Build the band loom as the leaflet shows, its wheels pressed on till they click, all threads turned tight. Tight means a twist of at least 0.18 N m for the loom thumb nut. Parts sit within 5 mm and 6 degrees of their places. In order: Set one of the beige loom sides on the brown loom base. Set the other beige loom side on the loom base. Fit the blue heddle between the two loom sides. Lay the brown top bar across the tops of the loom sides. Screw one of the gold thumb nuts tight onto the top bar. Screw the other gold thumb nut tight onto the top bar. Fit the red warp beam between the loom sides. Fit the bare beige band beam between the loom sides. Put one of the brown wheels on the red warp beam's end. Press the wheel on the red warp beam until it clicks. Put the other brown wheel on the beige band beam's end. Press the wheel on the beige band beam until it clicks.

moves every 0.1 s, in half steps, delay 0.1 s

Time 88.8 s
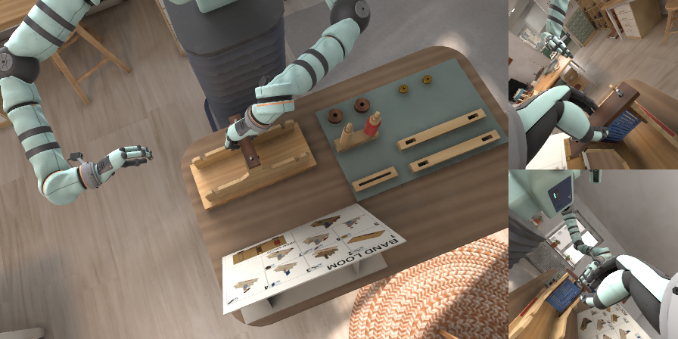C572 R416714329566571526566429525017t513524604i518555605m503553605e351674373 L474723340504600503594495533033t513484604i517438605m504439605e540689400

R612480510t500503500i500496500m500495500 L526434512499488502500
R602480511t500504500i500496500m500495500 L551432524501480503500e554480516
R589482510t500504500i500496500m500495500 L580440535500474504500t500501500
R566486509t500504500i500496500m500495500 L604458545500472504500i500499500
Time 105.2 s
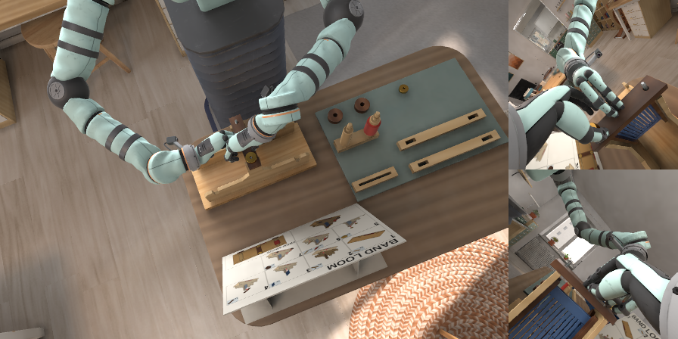C572 R470723339567569525565428525000t511543601i518544606m503548608e373690363 L473720330500600500594500535034t512485604i518438605m504437605e536685397

L518498457m500499500
L519498460t495499500m500499500
L540498483t491495500
L556498512t491491500
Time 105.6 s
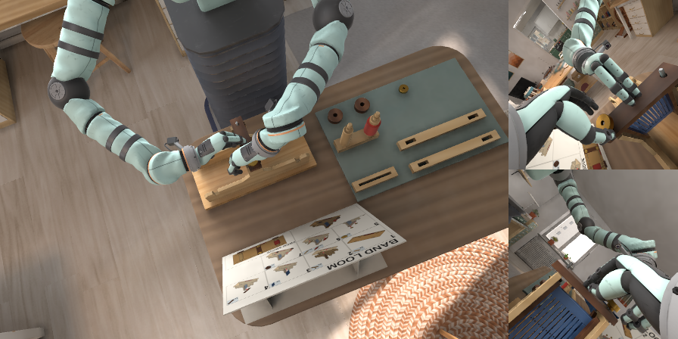C572 R471723339568570525565428525000t511544601i518544606m502548608e373690363 L477720322500600500594500535041t516491605i518437605m504437605e529681394

L536498533t497495500
L501500543t500499500
L489500547t502501500i501507500
L486500544i501509499
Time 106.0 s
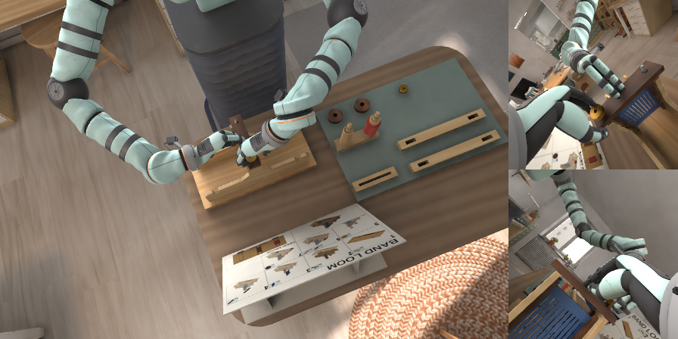C572 R470723340568569525565428525000t511544601i519545606m503549609e373690363 L481720329500600499594501535039t511484605i517430606m503433606e538685398

L467502514i500508499m501506499
L447500483i500502500m501508499
L469498466i500499500m500503499
L506498461i500498500m499500500
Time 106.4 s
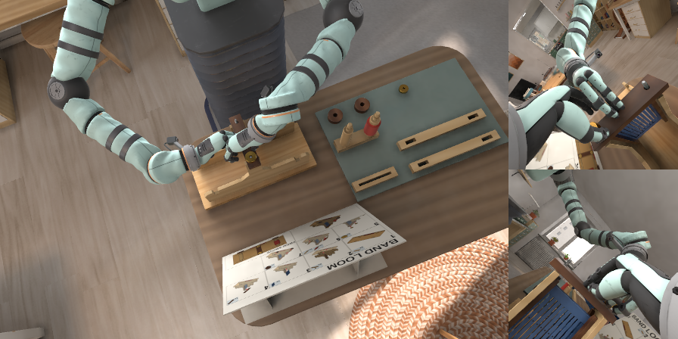C572 R470723339567569525565428525000t511544601i518544606m502549608e373690363 L473720330500600500594500535035t513485605i518439605m504437605e535686397

L518498457i500498500m500499500
L517500459t494498499
Rt503497502 L539500484t491494499
L556498512t492491499
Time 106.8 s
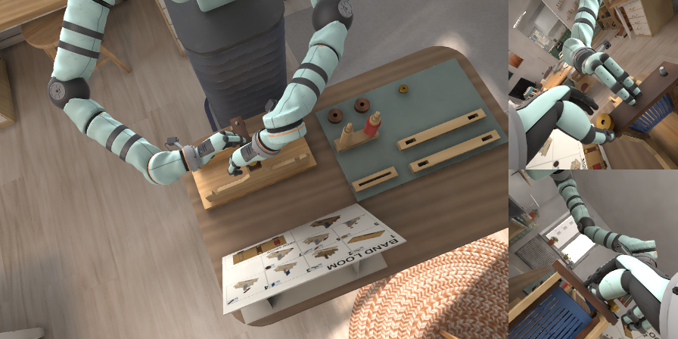C572 R471723339567570525565428525000t510544601i518544606m502549609e373690363 L477720322500600500594500535041t515490605i518436605m504437605e529681394

L536498533t498496500
L501498543t501500500
L488500549i500507500
L486500544i501509500m500501500
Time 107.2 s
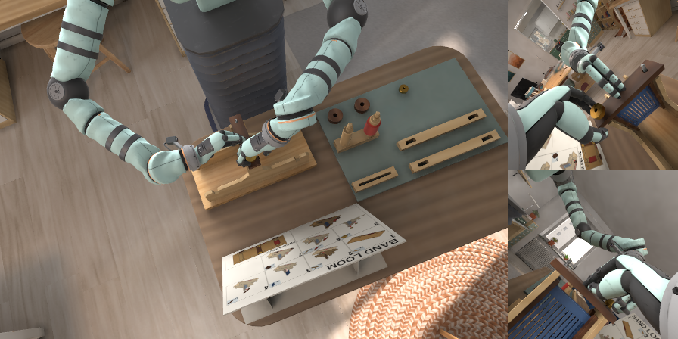C572 R470723340568569525565428525000t511544601i519545606m503549609e373690363 L481720329500600499594500535040t512484604i517430605m503434606e538685398

L467502514i500509499
L447500483i500504500m501508499
L469498466i500499500
L505498463m500501500
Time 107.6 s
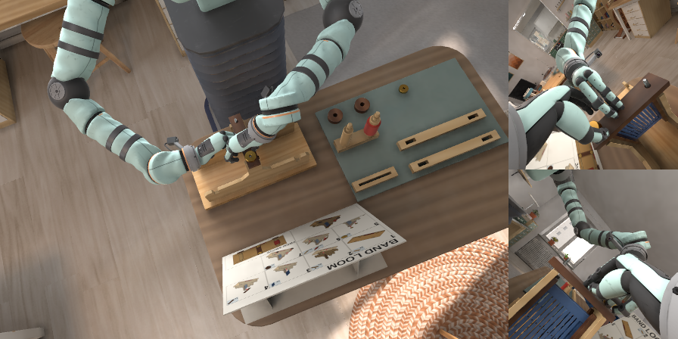C572 R471723339567570525565428525000t510544601i519545606m502549609e373690363 L473720330500600500594500535036t513486604i518439605m504437605e535686397

L515498458t498497500m500499500
L515498458t495495500
L537498483t494491500
L558498513500500500500t497493500
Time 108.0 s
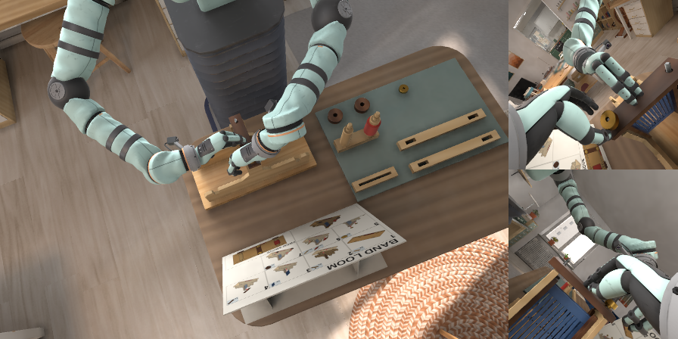C572 R471723339567569525565428525000t510544601i518544606m502549609e373690363 L477720322500600500594500535038t513487604i518437605m504436605e528681394

L538498534t500498500
L501498543t501501500
L486500548
L484500544i501508500
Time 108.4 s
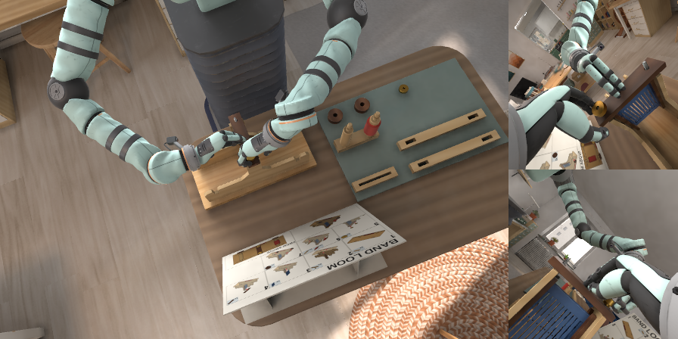C572 R470723340568569525565428525000t511544601i519545606m503549609e373690363 L482720329500600499593500535039t512484604i516429606m503435605e538685398

L464500515i501509499
L447500483i500504500m501508499
L471500467i501500500
L505498463i500499500m500501500
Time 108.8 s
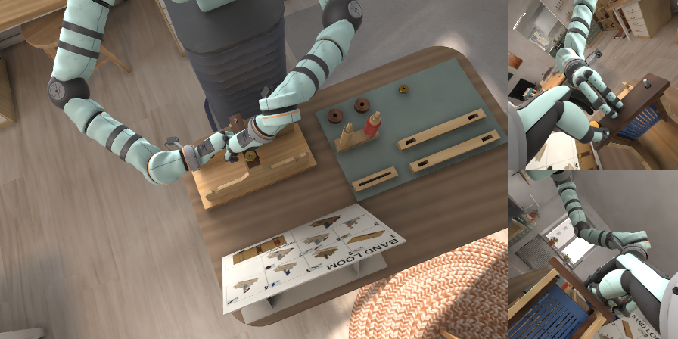C572 R471723339567570525565428525000t510544601i519545606m502549609e373690363 L473720330500600500594500535036t513486605i518438605m504436605e535686397

L515498458t497497500i500499500
L512498460t494495500
L515498495t493491499
L520498532t496491499
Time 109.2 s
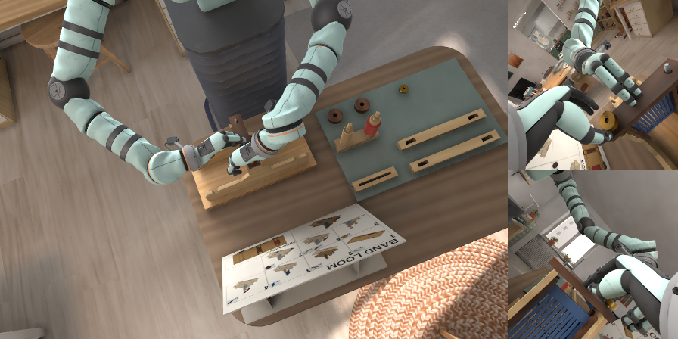C572 R471723339567570525565428525000t510544601i518544606m502549609e373690363 L476720323500600500594500535039t513488605i518437605m504437605e528681394

L518498531
L510500514t500499500
Lt502502500
hold
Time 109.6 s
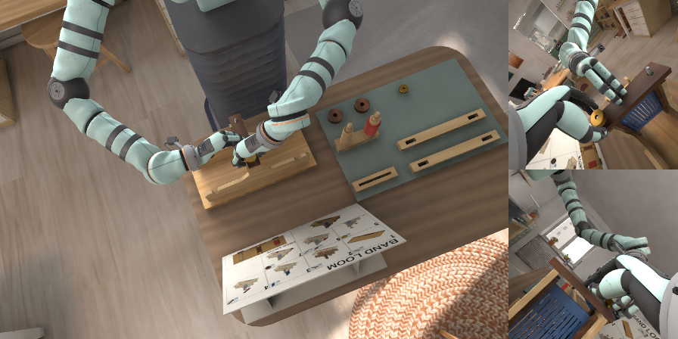C572 R471723339567570525565428525000t510544601i518545606m502549609e373690363 L479720328500600500594500535033t511483604i518437605m504437605e535685397

hold
hold
L525496487
L542496479
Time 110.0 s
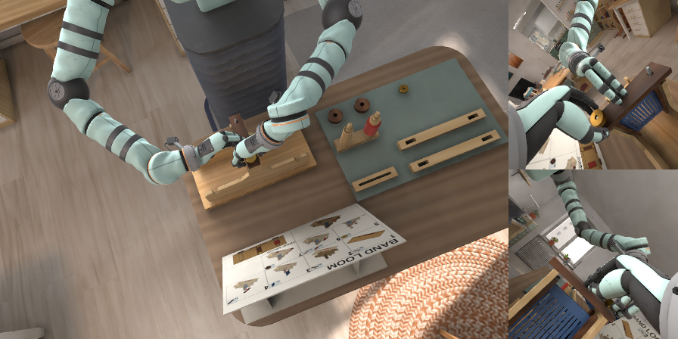C572 R471723339567569525565428525000t510544601i518545606m502549609e373690363 L479720327500600500594500535035t512485604i518437605m504437605e535685397

L522498502i500501500
L497498531
L487498546i500507499
L485498545i501509499
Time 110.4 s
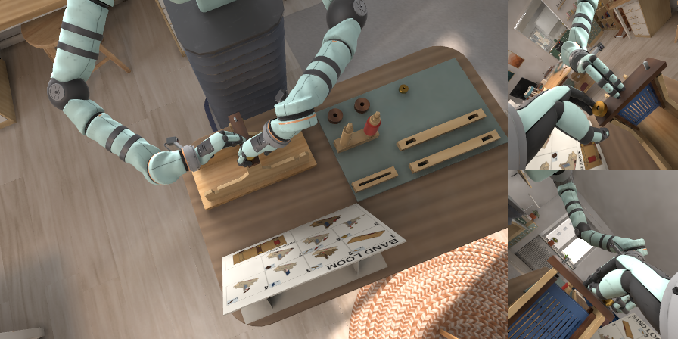C572 R470723339567569525565428525000t511545601i519545606m503549609e373690363 L482720329500600500593500535039t512485604i517429606m504437605e538685398

L465500518i501511499
L448500485i501508499
L469500466i500500501m500503499
L504500460i500497501m500501500
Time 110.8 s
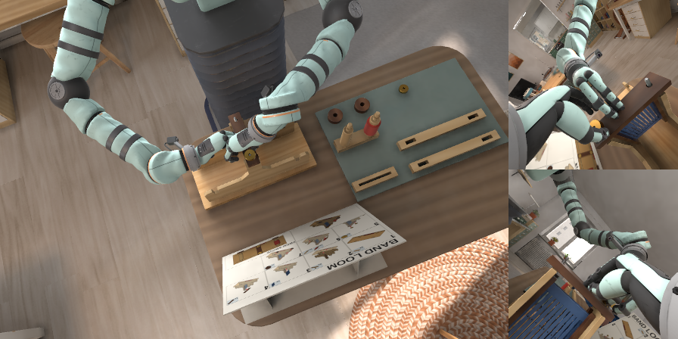C572 R471723339567570525565428525000t510544601i519545606m502549609e373690363 L473720330500600500594500535036t513487604i518440605m504436605e535686397

L515498458
L516498460t494493500
L536498485t494491500
L560498515t498495500
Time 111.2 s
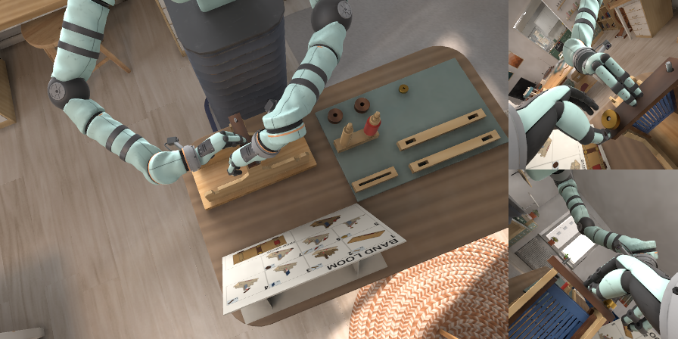C572 R471723339568569525565428525000t510544601i518545606m502549609e373690363 L477720322500600500594500535037t513486604i518437606m503437605e528681394

L538498534t500499500
L501498543t501501500
L486500548
L482500543t501501500i501505499
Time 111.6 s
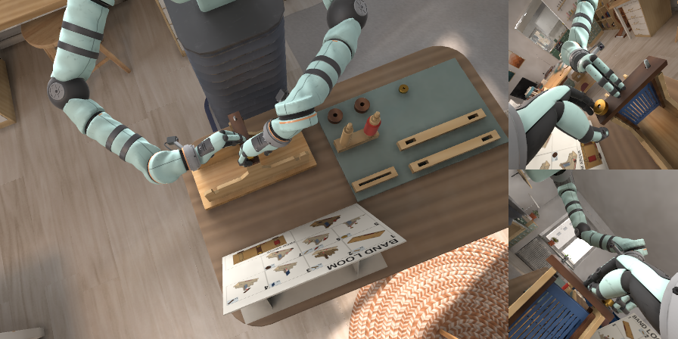C572 R470723340567569525565428525000t511545601i519545606m503549609e373690363 L482720329500600499593500536038t512484604i516429606m503437605e538686398

L464500515i501510499
L449500484i501507499
L469500466i500501500
L503498462
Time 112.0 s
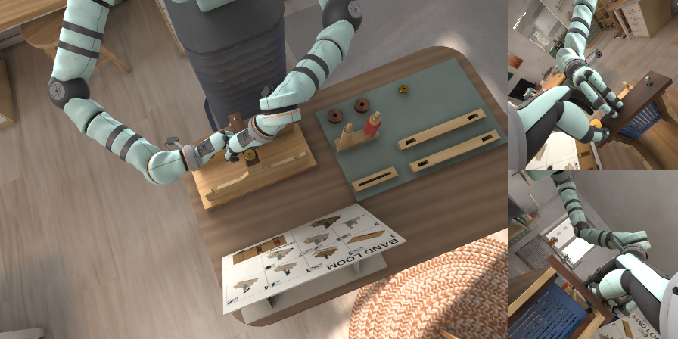C572 R471723339567570525565428525000t510545601i519545606m502549609e373690363 L474720330500600500594500535038t514488605i518438605m503436606e535687397

L514498456
L515498458t494493499i500499500
L536498485t494491499
L559498516t498496500
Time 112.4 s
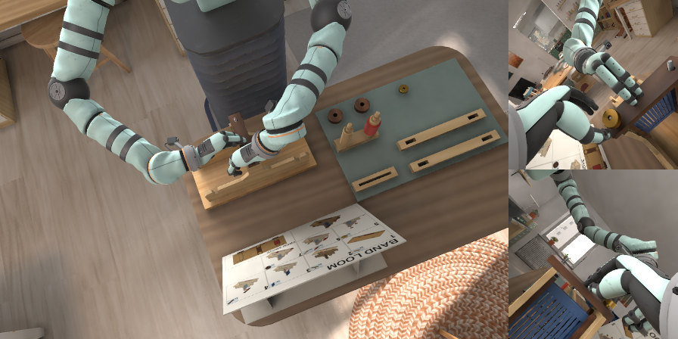C572 R471723339568569525565428525000t510545601i518545606m502549609e373690363 L477720322500600500594500535037t513486604i518437605m503437605e528681394

L538500537t500499500
L501500543t501501500
L484500547
L482500543t501501500
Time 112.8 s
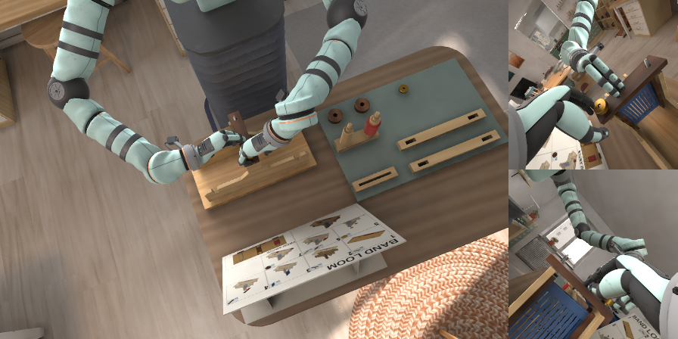C572 R470723340567569525565428525000t511545601i519545606m503549609e373690363 L482720329500600499593500536038t512484604i516430605m503437605e538686398

L465500513i502509500
L449500484i501508500
L469498466i500502500
L503498462i500499500
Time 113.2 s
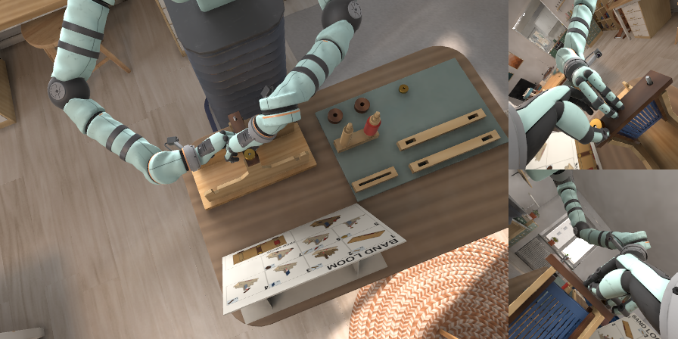C572 R471723339567570525565428525000t510545601i519545606m502550609e373690363 L474720330500600500594500535039t514488604i518438605m503436606e535687398

L514498456t497495500
L515498458t494492500
L536498485t495491500
L559498516t499496500
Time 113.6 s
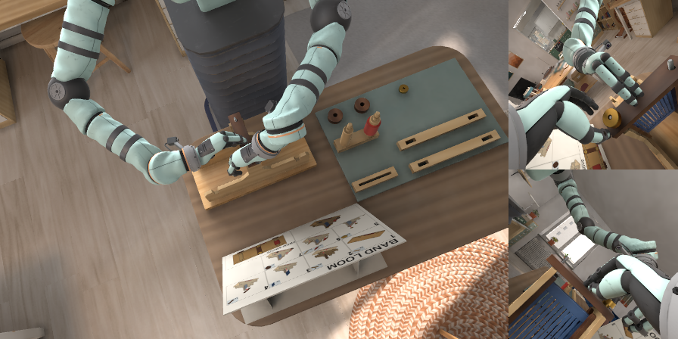C572 R471723339568569525565428525000t510545601i518545606m502550609e373690363 L477720322500600500594500535037t512486605i518436605m503437605e528682394

L538498534t501500500
L501500543
L484500547
L482500543i501504500
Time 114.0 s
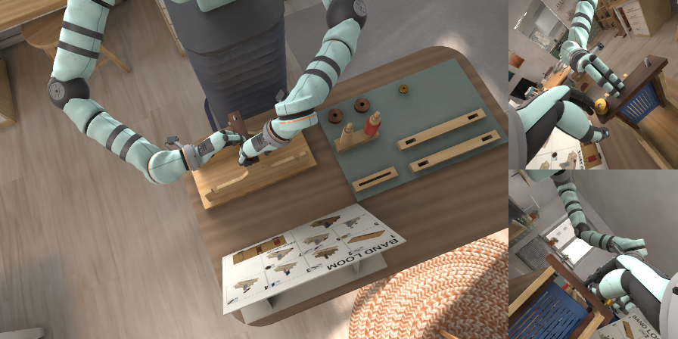C572 R471723340567569525565428525000t511545601i519545606m503550609e373690363 L482720329500600499593500536038t512484605i516430605m503437605e537686398

L464500515i501509500
L447500487i501509499
L468498468i500503500
L504498460i501500500
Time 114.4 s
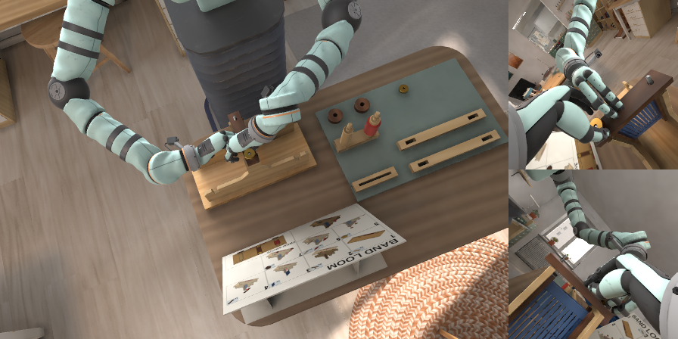C572 R471723339567570525565428525000t510545601i519545606m502550609e373690363 L474720330500600500594500535039t514489605i518438605m503436606e535687398

L515498455i500498500
L513500458t495491499
L536498485t497493499
L560498515t499498500
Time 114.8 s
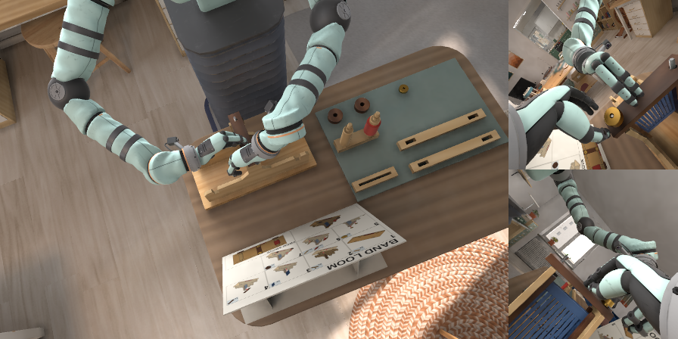C572 R471723339568569525565428525000t510545601i518545606m502550609e373690363 L477720322500600500594500535036t513485604i518437605m503437605e528682394

L539498535t500501500
L502498544t501502500
L484500547
L479500544i501502500e524514515
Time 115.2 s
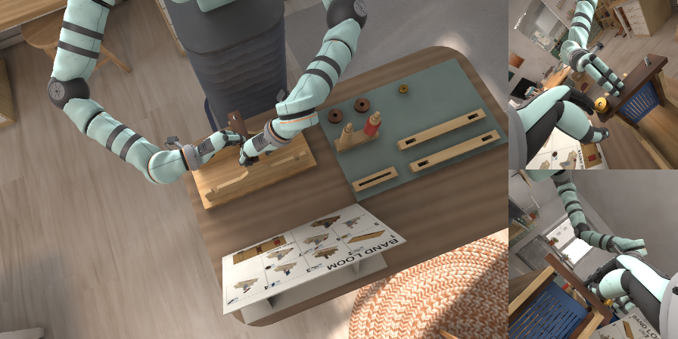C572 R471723340567569526565428525000t511545601i519545606m503550609e373690363 L483720329500600499593500536037t512485604i514434605m503437605e537686398

L454500520i504504500
L442500491i502509500
L469498471i501504500
L505498463i501501500
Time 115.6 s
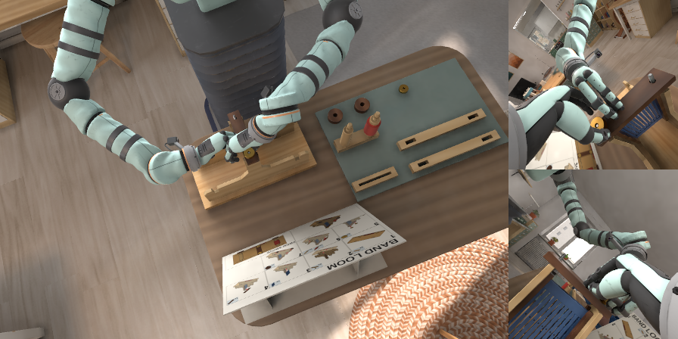C572 R471723339567570525565428525000t510545601i519545606m502550609e373691363 L474720330500600500594500535041t514491605i517437605m503436605e535687398

L513498454t497492500
L515498455t496491500i500499500
L539500484
L559498516t500499500
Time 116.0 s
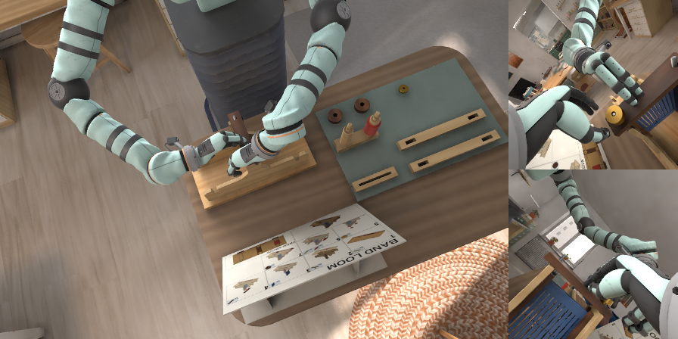C572 R471723339568569525565428525000t510545601i518545606m502550609e373690363 L477720322500600500594500535035t512484604i518437605m503437605e528682394

L537498535t501501500
L501498543
L485500545
L480500542t500501500
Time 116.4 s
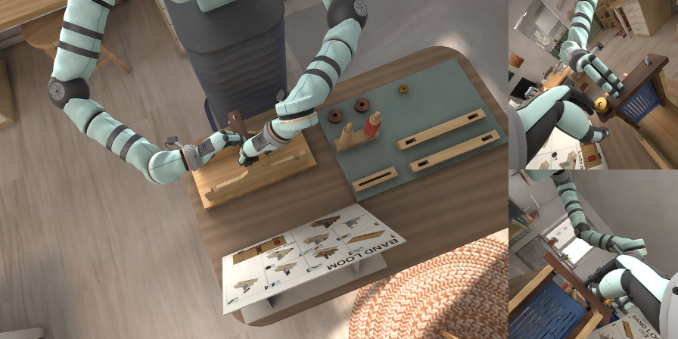C572 R471723340567569525565428525000t511545601i519545606m503550609e373691363 L482720329500600499593500536037t513484604i515432605m503437605e538686398

L460500517i503508500
L445500486i502509500
L470498469i501503500
L505498463i500499500
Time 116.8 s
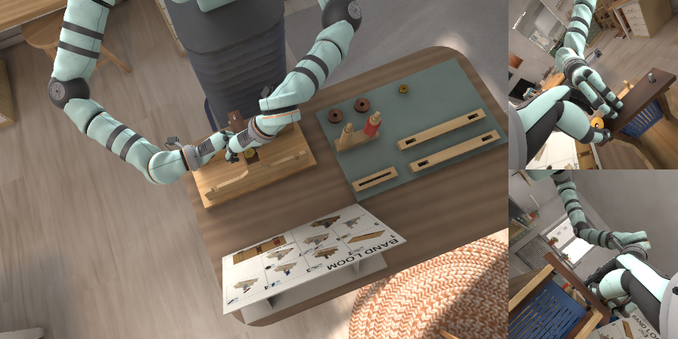C572 R471723339567570525565428525000t510545601i519545606m502550609e373691363 L474721330500600500594500535041t514491605i518438605m503436605e535687398

L513498454t497492500
L510498459t497491499
L516498498t499496500
L523498534498496499500t500499500
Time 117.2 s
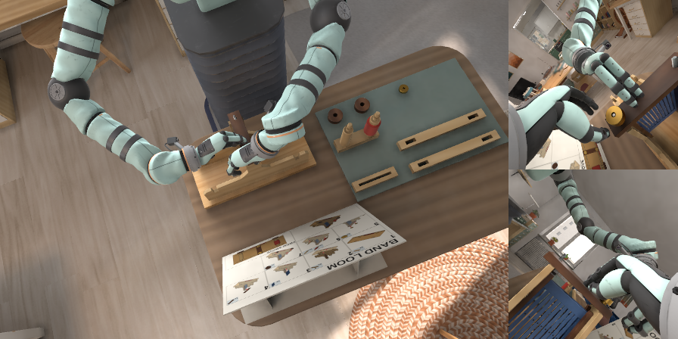C572 R471723339568569525565428525000t510545601i519546606m502550609e373691363 L476720322500600500594500535035t512484604i518436605m503437605e528682394

L520498532500472500500t500501500
L509498513500448500500
L502498501500440500500
L501498498500442500500
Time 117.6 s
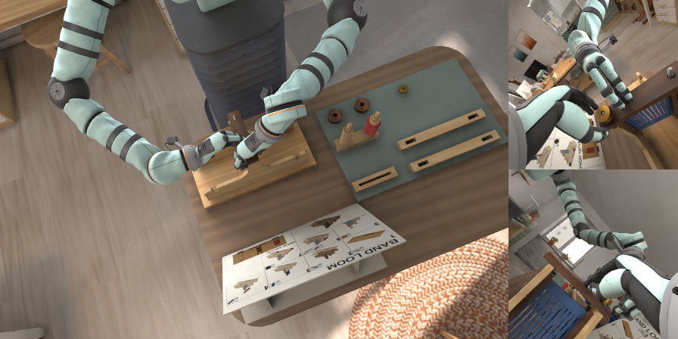C572 R471723339567570525565428525000t510545601i519545606m502550609e373691363 L479720328501600500581500559035t512484604i518436605m503437605e538687399

L501498498499464502500
L500498500501488503500
L502498501502498501500
hold
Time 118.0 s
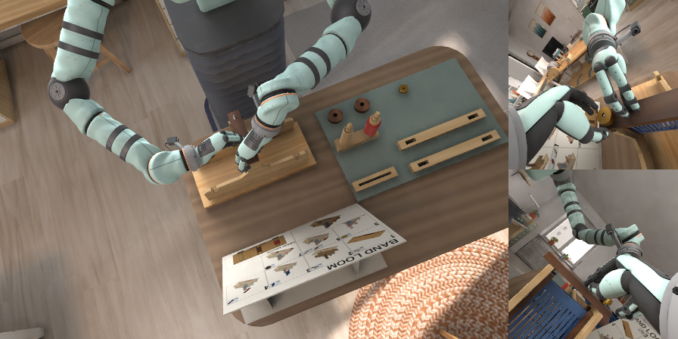C572 R471723339567569525565428525000t510545601i519545606m502550609e373691363 L479720327500600500566500575036t512485604i518436605m503437605e540688400

L500500500500504500500
L498500506500528500500
L497500512500552500500
L495498511500562500500
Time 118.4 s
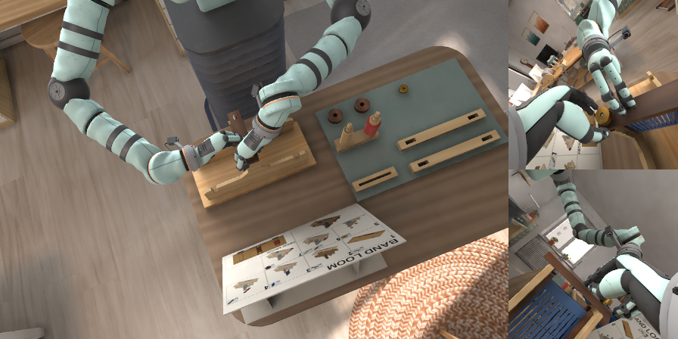C572 R471723339567569525565428525000t510545601i519545606m502550609e373691363 L478721328500600500576500564036t512485604i518436605m503437605e540688400

L499498509500560500500
L520498494500536500500
L538498482
L519500503i500501500
